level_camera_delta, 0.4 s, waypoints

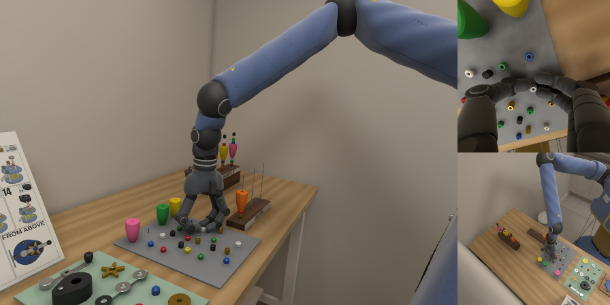R -46 391 738, 1 100 0, 80 0 59, 6, tips 0 -16 158, 15 11 160, -15 14 160. Base. Camera 393, 2 22 97, 100 -7 0

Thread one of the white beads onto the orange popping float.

R500474501500500500498t500501500i500500500m500500500 B500500500
